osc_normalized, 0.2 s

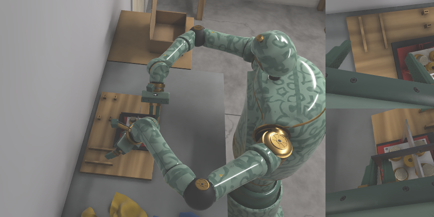R 504 57 104, -7 72 -69, 100 8 -2, 11. L 617 209 120, 54 -18 -82, -31 -95 0, 110. Camera 392 960 1234, 6 -65 -75, -99 -15 6

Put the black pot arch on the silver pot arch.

[-0.003, 0.008, -0.007, 0.017, -0.006, 0.001, 1.00, 0.000, 0.000, 0.000, 0.000, 0.000, 0.000, -1.00]
